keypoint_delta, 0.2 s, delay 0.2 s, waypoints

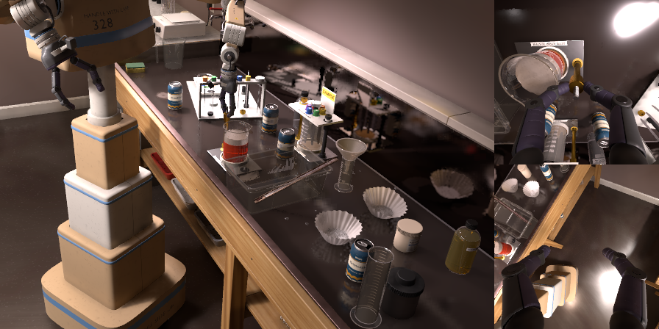R -375 573 1284, 54 82 -17, -53 18 -83, 84, tips 0 -51 146, 0 50 146. L -18 882 1903, 0 100 0, -48 0 88, 18, tips 0 17 145, 0 -17 146. Base. Camera 1059, 3 50 86, 100 -7 0

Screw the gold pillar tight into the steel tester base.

R500500500502500503497500496t500500500i500500500 L499501502507501489493501514t500480491i500531485 B500500499
